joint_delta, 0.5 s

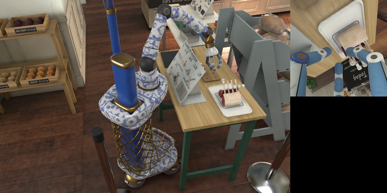R joints -11 32 -51 107 -3 45 67, 405 -316 178, -15 -43 -89, -12 -89 45, 34, tips 0 -25 147, 21 13 147, -21 13 147. Torso joints 583. Base. Camera -966 -855 1182, 56 49 -66, 63 -78 -5

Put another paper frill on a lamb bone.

R517500610506635461506501t500500500i500500500m500500500 B500500500
